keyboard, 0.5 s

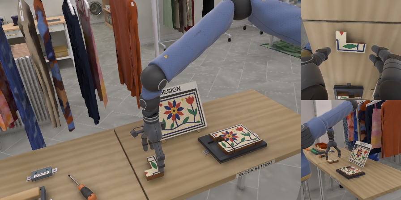R -36 695 796, 0 100 0, -33 0 94, 118, tips 0 -71 177, 15 70 178, -15 69 178. Base. Camera 764, -4 48 88, 100 8 0

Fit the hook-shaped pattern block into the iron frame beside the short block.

> f15 s1 e1
